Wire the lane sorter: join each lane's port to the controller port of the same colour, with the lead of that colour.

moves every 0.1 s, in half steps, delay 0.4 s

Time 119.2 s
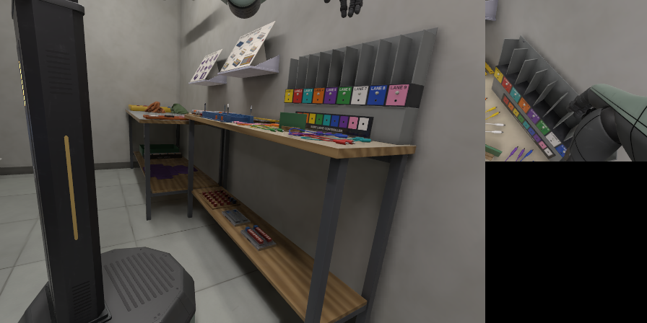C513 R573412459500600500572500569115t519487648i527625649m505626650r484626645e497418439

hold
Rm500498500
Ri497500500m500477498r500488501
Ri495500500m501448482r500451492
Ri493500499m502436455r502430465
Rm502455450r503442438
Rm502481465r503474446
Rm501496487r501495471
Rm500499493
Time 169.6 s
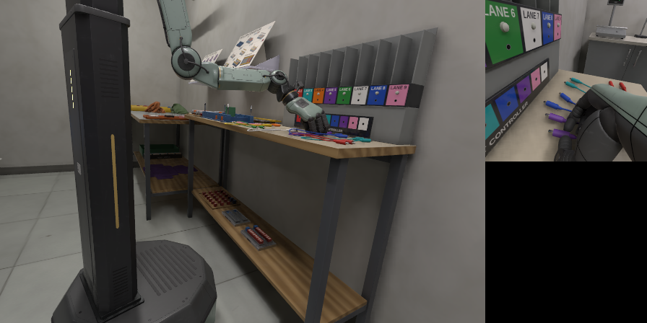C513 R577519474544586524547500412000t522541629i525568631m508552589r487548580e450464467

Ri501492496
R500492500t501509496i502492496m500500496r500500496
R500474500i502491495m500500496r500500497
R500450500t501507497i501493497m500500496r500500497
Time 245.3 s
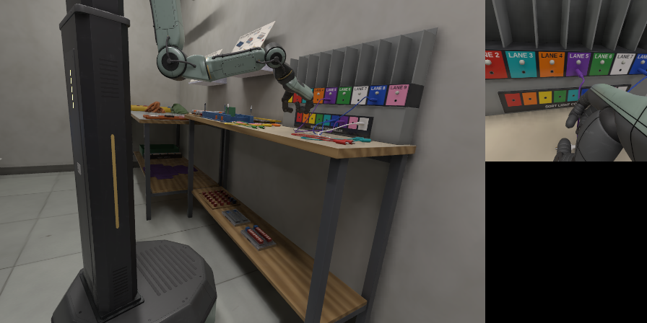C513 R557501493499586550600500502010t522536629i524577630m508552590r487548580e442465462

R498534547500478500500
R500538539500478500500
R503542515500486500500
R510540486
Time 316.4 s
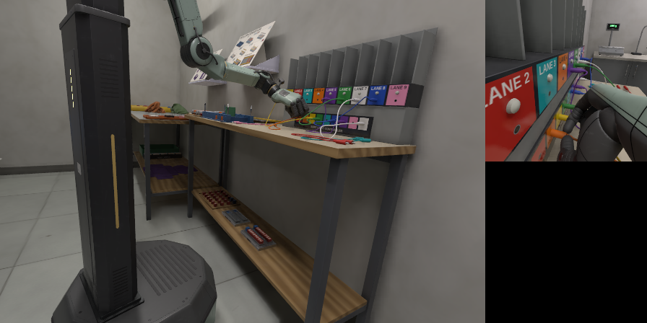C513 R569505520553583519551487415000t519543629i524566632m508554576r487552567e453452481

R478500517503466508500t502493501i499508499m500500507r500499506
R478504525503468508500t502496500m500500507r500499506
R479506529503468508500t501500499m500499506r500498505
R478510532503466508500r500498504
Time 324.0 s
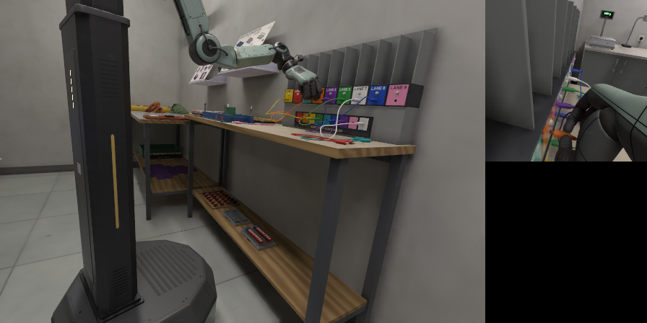C513 R578486507542589518539500408000t522542629i525566631m508554577r487551569e464448482

Rt501513494i502488493m500500499r500501499
R504500502t502514493i503486492
R508500504t503517491i504484490
R512498507t503519490i504482488
R516498509t504521488i505480486r500500499
R518498512t504523486i505478484
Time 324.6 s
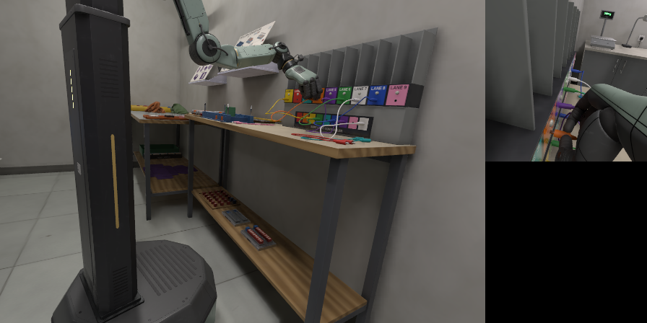C513 R578485508542589518539500408000t522542629i525566631m508554577r487551568e464448482

R518496512t505526484i506476482m500500499
R517496510
R514496510t506525485i506475481
R514496510t506525485
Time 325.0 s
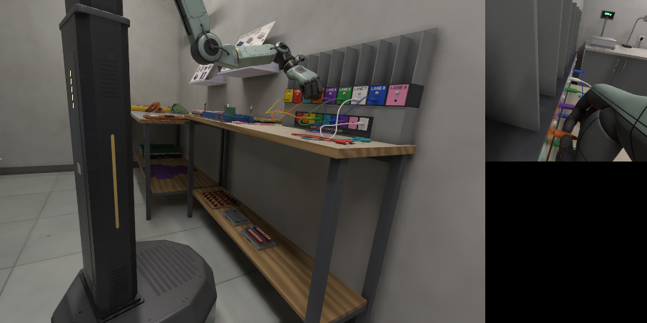C513 R580485509542589518539500408000t521543629i525566632m508554577r487552568e466447483

hold
hold
R501490502t503513494i503486492
R486482493t501500500i500499500
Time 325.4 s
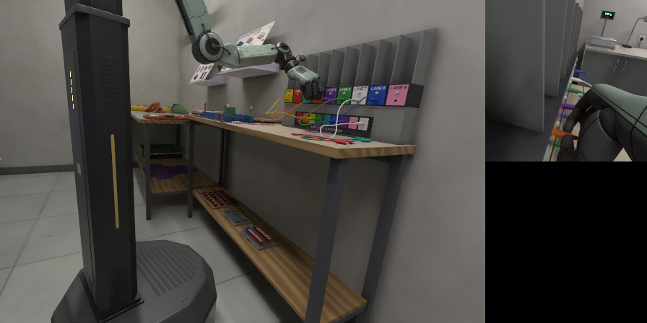C513 R580485509542589517539500408000t520543628i524566632m508554576r487551567e467447484

R472468476500502500500t500499500i500501500
R461458456499506498500t499499499
R467472433499516498500t500498499i500504499m500499503r500499502
R482494413500528500500t501494500i499507499m500499507r500499506
R494506402500532500500t502492500i499509498m500498509r500497508
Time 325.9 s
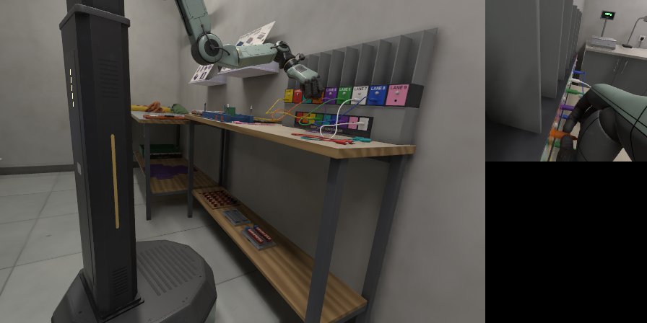C513 R578482507543589518539500408000t521543629i524566633m508554576r487551567e463448482

R496510397500534500500i499507499m500499508r500498508
R493510394499536498500t501497500m500500506r500499506
R492512395499536498500t500501500m500501504
R493520396497534499500r500500502
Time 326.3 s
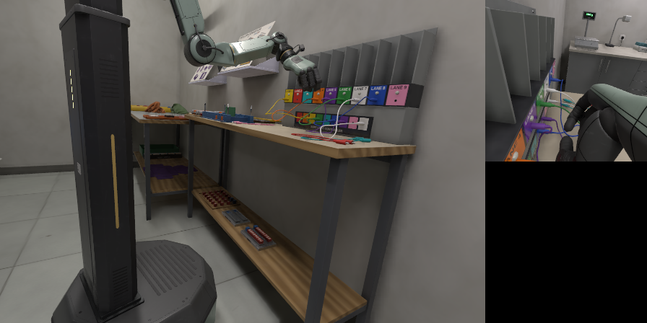C513 R573478488546588510522500402006t521537628i524573631m508552582r487550573e460450477

R497528399497534499500
R498534400499534498500m500500501
R498536400499534498500
R496534401499536498500
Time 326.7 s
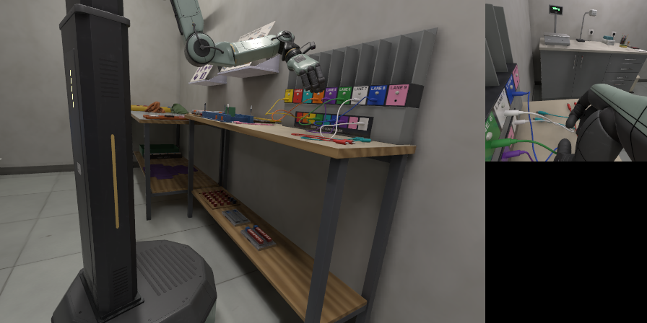C513 R571481464548588497495500400010t522536628i523577631m508552589r487549579e461451472

R496534401499536498500
R499536402499534498500
R500538406499532498500
R498550426500526500500
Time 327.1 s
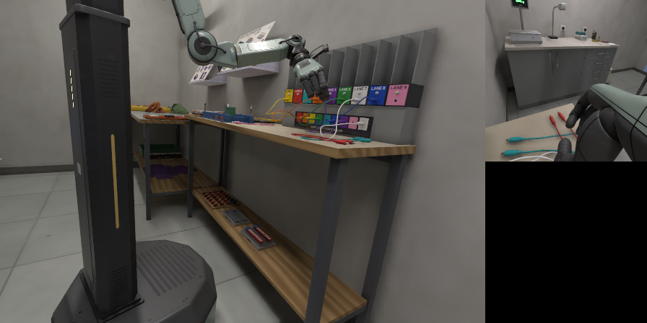C513 R570489441547587485469500405010t522536628i523577631m508552589r487548579e465450468

R498564451500516500500
R499564477497508499500
R498554497
R499532503500500500500
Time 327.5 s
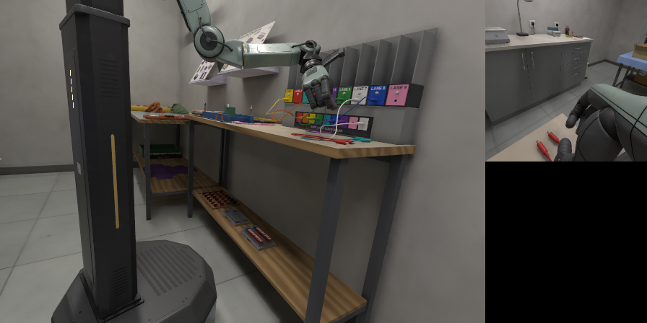C513 R570499421542587474447500415010t522536628i523577631m508552589r487548579e473446463

hold
hold
hold
R504510492
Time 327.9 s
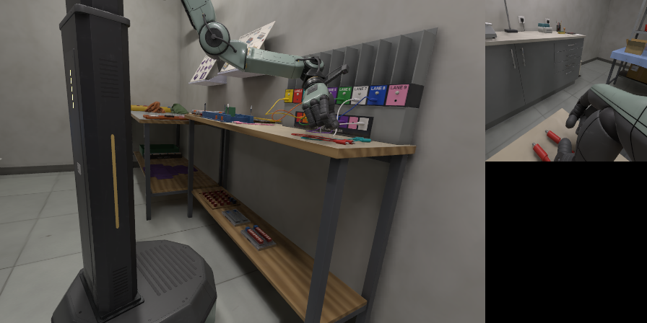C513 R570510418542586472444499417010t522536628i523577631m508552589r487548579e476445462

R510520483
R512528485
R507532493
R502528499
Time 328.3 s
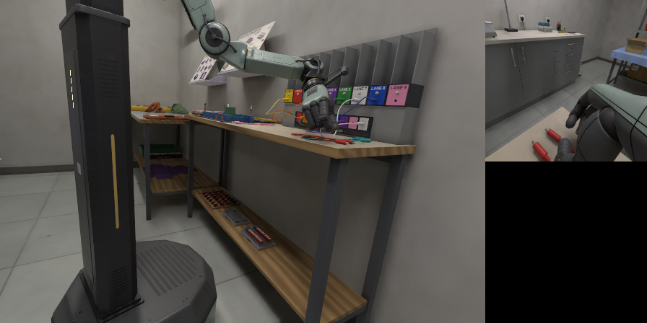C513 R570511417541587472444500417010t522536628i523577631m508552589r487548579e477444462

R498518501
R498510501
hold
Rt500499501
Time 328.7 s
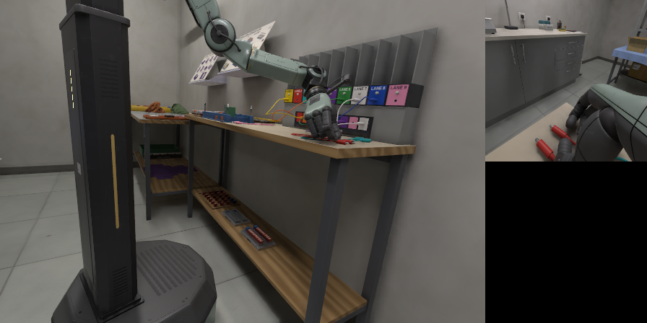C513 R572518415541586472444500417010t522536628i523577631m508552589r487548579e481442461

hold
hold
hold
Ri500499500
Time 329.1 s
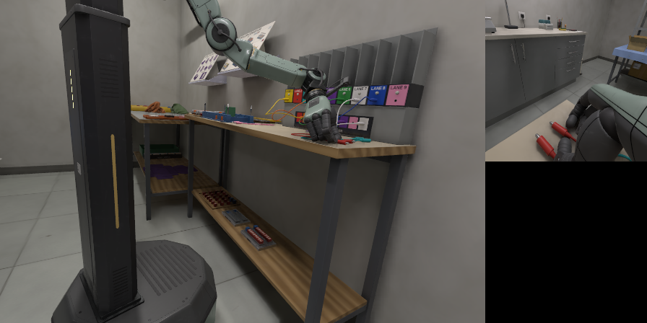C513 R572519415542586472444500417009t522536628i523577630m508552589r487548579e482442461

hold
hold
R500502500t499501501i500498500
R500500500t500504500i501495500
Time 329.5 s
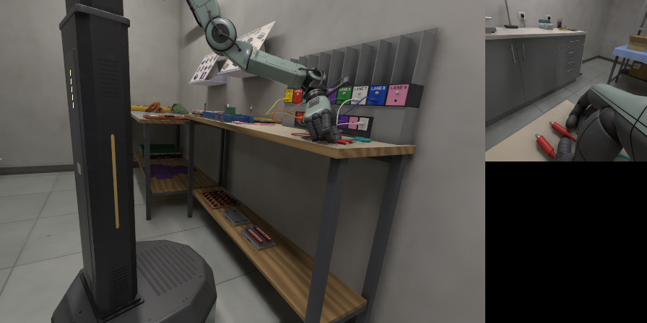C513 R572519415542586472444500417009t523536628i523577630m508552589r487548579e481442461

hold
Rt500503500i501495500
Ri500495500
Rt499502500i500495500
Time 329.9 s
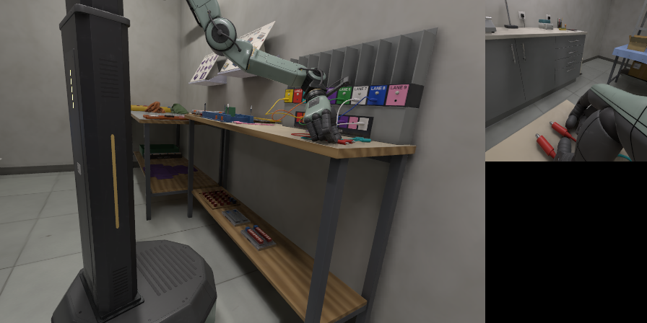C513 R572519415542586472444500417007t522537629i524575630m508552589r487548579e481442461

Rt499503500i500495500
Rt500504500i501495500
Rt500501499i500499499
Rt500504498i501496497m500500498r500500498
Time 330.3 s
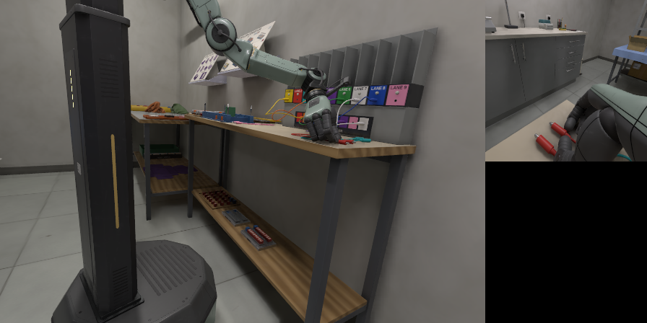C513 R572519415542587472444500417001t523540629i524568631m508552589r487548579e481442461

Rt500508497i501492496m500499496r500500496
R498498501t500506498i501494498
R495484503i501495498m500500496r500500496
R492468510500498500500t501505498i501496498m500500496r500500497
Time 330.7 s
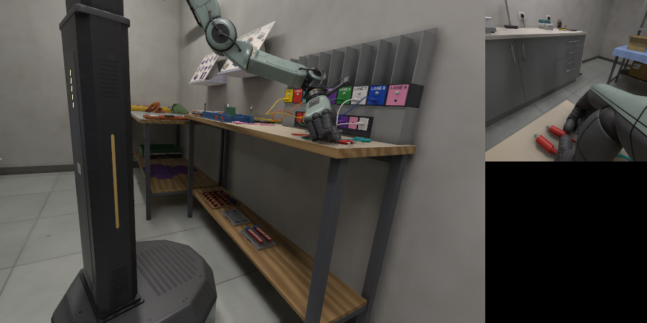C513 R572519415542587472444500417000t523542628i525566630m508552589r487548579e481442461

R481464522500490500500m500500496r500500497
R467468534499484498500t501506497i501495497m500500496r500501497
R457470543499480498500i501494497m500500496r500501497
R450470551499476498500t501507497i501493497m500500497r500501497
